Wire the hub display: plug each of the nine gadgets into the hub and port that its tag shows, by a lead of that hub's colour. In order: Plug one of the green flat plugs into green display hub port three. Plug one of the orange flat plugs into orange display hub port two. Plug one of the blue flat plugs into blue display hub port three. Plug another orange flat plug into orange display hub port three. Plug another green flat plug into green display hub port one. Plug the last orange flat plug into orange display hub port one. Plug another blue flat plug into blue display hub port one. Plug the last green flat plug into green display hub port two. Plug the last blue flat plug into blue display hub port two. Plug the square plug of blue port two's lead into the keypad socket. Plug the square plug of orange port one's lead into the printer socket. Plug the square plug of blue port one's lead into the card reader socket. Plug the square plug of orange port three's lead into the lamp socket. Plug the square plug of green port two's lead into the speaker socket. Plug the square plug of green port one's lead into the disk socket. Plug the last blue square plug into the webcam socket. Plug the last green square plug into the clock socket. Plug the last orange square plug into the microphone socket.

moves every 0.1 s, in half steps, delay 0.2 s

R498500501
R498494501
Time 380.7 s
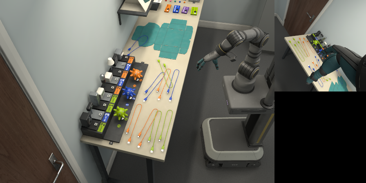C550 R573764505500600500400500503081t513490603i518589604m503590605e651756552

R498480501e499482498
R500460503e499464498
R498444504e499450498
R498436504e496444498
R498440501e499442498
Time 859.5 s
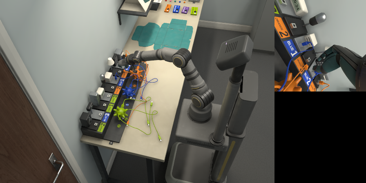C550 R451830583498588547401491513011t513522605i513556605m505536562e540758523

R499524506516496495500
R500524507
R501520504
hold
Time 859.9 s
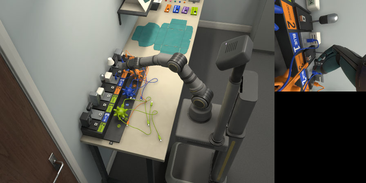C550 R451833583498580561400493506011t513522605i513556605m505536562e533758514

R501506502
hold
hold
hold
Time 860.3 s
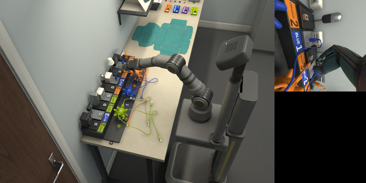C550 R451835584499579561400494506011t513522605i513556605m505536562e531760513

R501506512500498497500
R500514520500496497500
R500528527499496496500
R500538530
R500542527
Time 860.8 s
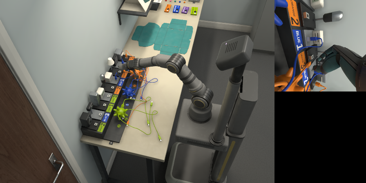C550 R451837586499579561400495505011t513522605i513556605m505536562e531760515

R500542524
R500534517
R501528512
R500520507
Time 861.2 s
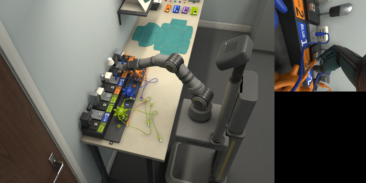C550 R451843590499579561400496504011t513522605i513556605m505536562e529764519

R500512503t500505500i500497500
Rt500507500i500495500
R500504500i500495500
Rt499506500i500494500
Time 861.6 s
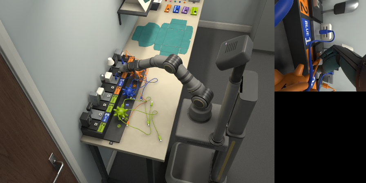C550 R451846591499579561400496504009t513525605i513554606m505536562e528766520

Rt499506500i500494500
Rt500505498i501495498
Rt502513495i502487495m500500498
Rt503521491i504480491m500500497
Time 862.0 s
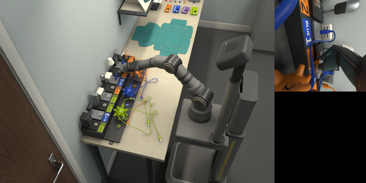C550 R451847591499579561400496504002t512529606i513550606m505536562e527766520

R500498500t503522490i504480490
R502494499t503522490i504479490m500500497
R502488499t503522491
R503476500m500500497
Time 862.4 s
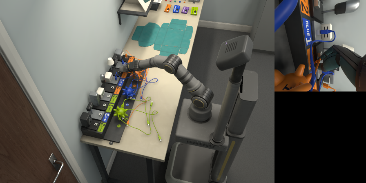C550 R451847591499579561400496504000t513531604i513549605m505537560e527766520

R500464500
R496458501495502504500
R492458499488504504500m500500498
R484462499474506509500
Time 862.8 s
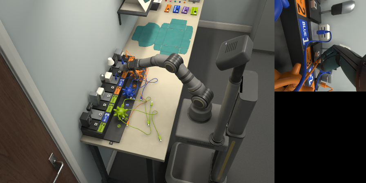C550 R451843591499579561400496504000t513531604i514549605m505537557e529765520

R480466497464510511500
R476470498455512516500m500500498
R475474496451512518500
R475480496450512519500
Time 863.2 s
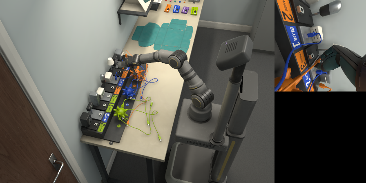C550 R449838590498587550401492509000t513531604i514549605m505537555e535764527

R475484496451512518500m500501499
R479488498457512516500
R483492497465510513500e509534533
hold
